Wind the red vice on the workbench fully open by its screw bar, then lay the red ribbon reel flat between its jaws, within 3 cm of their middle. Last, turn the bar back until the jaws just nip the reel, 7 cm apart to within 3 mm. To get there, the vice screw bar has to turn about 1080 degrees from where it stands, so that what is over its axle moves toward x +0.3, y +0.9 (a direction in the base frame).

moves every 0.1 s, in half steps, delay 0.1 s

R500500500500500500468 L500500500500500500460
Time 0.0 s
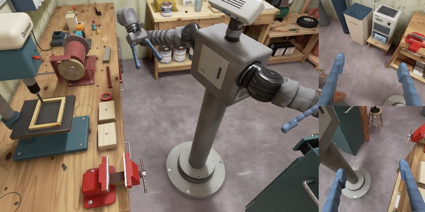C547 R491641458544566439425491435124e478656555 L593605314440565454446509583124e685626351

R492504500500502500500 L487510505500502500460
R479512502503508500500 L468524511500506503460
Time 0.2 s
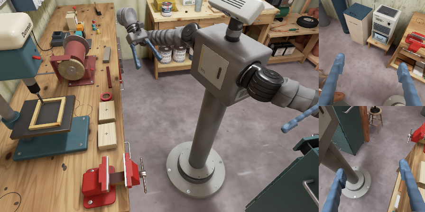C547 R491641458544566439425491435124e478656555 L593605314440565454446509583124e685626351

R462522506506514500500 L440542516502510504500
R448530510510520501500 L416556518500516506460
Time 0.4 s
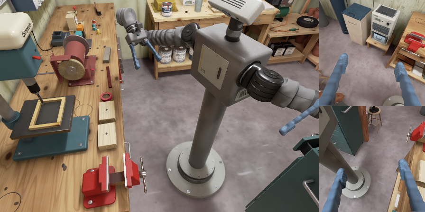C547 R489642458543566439423491437113e478656556 L591607315439565455447509584098e685627351

R437534510510524501500 L399560510502520507460
R428538510511526502500 L387558500500522508460
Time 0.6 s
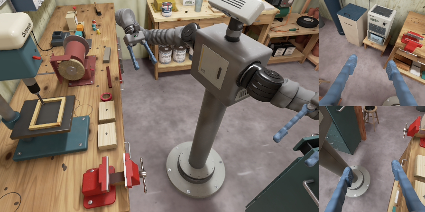C547 R484644459539568438420493441092e479655558 L583612316436564458451508587065e683629348

R424542512511528502500 L382556490502522507460e464512454
R423544514513528501500 L382556484502520507470e460504452
